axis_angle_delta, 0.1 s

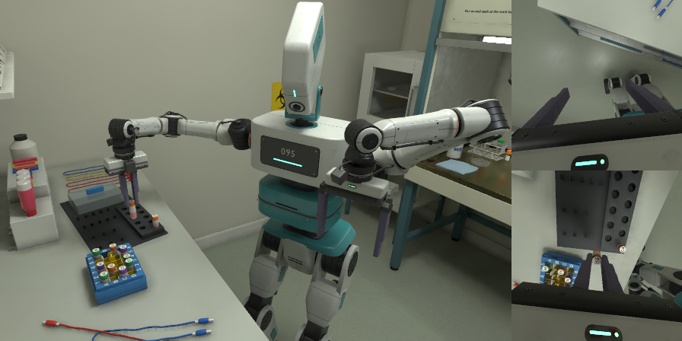R 384 -469 164, 0 1 -100, -95 32 0, 20. L 342 277 280, 0 0 -100, 0 -100 0, 128. Base. Camera 1074 496 781, -76 -50 -41, -56 83 2

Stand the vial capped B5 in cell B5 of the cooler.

right position: 4.7 2.0 0.3; rotation: -0.19 -0.03 -0.98 2.5; gripper: 0.0
left position: 0.0 0.0 0.0
base: 0.0 0.0 0.0
